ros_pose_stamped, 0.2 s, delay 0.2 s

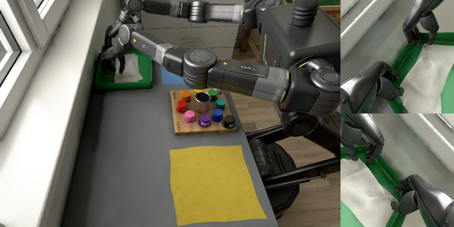R 708 -317 60, 0 1 -100, 92 38 1, 23, tips 15 28 124, 21 65 125, 4 65 125, -13 66 121, -28 68 109. L 692 -156 60, 0 0 -100, -93 36 0, 22, tips 15 -28 124, 21 -66 125, 4 -65 125, -12 -66 122, -27 -68 109. Base. Camera 476 671 687, -1 -67 -74, -100 1 0
right_pose: {position: {x: 0.7083, y: -0.3171, z: 0.0603}, orientation: {x: 0.556, y: 0.831, z: 0.003, w: 0.000}}
right_gripper: {position: 0.0225}
right_thumb: {thumb_x: 0.0147, thumb_y: 0.0277, thumb_z: 0.1240}
right_index: {index_x: 0.0210, index_y: 0.0650, index_z: 0.1250}
right_middle: {middle_x: 0.0041, middle_y: 0.0654, middle_z: 0.1247}
right_ring: {ring_x: -0.0127, ring_y: 0.0660, ring_z: 0.1215}
right_little: {little_x: -0.0277, little_y: 0.0682, little_z: 0.1092}
left_pose: {position: {x: 0.6918, y: -0.1564, z: 0.0604}, orientation: {x: -0.566, y: 0.825, z: 0.001, w: 0.001}}
left_gripper: {position: 0.0222}
left_thumb: {thumb_x: 0.0151, thumb_y: -0.0281, thumb_z: 0.1243}
left_index: {index_x: 0.0207, index_y: -0.0655, index_z: 0.1251}
left_middle: {middle_x: 0.0040, middle_y: -0.0651, middle_z: 0.1251}
left_ring: {ring_x: -0.0122, ring_y: -0.0657, ring_z: 0.1218}
left_little: {little_x: -0.0275, little_y: -0.0675, little_z: 0.1092}
base: {forward: 0.0000, left: 0.0000, turn_left: 0.000}

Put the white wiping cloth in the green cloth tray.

right_pose: {position: {x: 0.7040, y: -0.3150, z: 0.0619}, orientation: {x: 0.555, y: 0.832, z: 0.003, w: -0.001}}
right_gripper: {position: 0.0152}
right_thumb: {thumb_x: 0.0147, thumb_y: 0.0317, thumb_z: 0.1240}
right_index: {index_x: 0.0210, index_y: 0.0610, index_z: 0.1250}
right_middle: {middle_x: 0.0041, middle_y: 0.0614, middle_z: 0.1247}
right_ring: {ring_x: -0.0126, ring_y: 0.0610, ring_z: 0.1215}
right_little: {little_x: -0.0277, little_y: 0.0632, little_z: 0.1092}
left_pose: {position: {x: 0.6866, y: -0.1534, z: 0.0686}, orientation: {x: -0.565, y: 0.825, z: 0.002, w: 0.000}}
left_gripper: {position: 0.0221}
left_thumb: {thumb_x: 0.0151, thumb_y: -0.0282, thumb_z: 0.1243}
left_index: {index_x: 0.0207, index_y: -0.0662, index_z: 0.1253}
left_middle: {middle_x: 0.0041, middle_y: -0.0655, middle_z: 0.1251}
left_ring: {ring_x: -0.0122, ring_y: -0.0658, ring_z: 0.1218}
left_little: {little_x: -0.0277, little_y: -0.0673, little_z: 0.1094}
base: {forward: 0.0000, left: -0.0001, turn_left: 0.000}
